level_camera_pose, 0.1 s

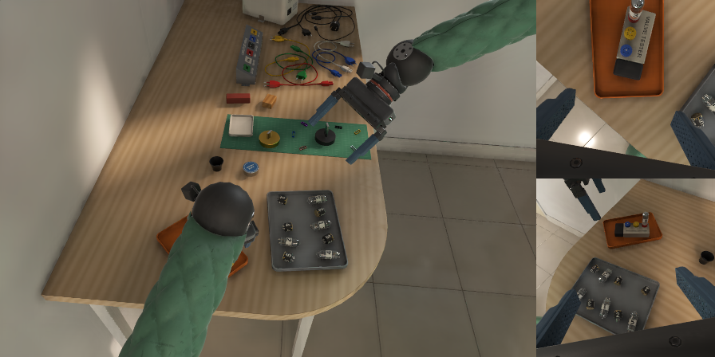R 152 549 594, -67 64 -38, -59 -15 79, 110. L -75 654 381, -13 96 24, 89 0 45, 110. Camera 781, 2 75 66, 100 -3 0
R538637399433564462441485579110 L481664345487596524589500545110

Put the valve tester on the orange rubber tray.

R538637398 L481664346487596524589501545110
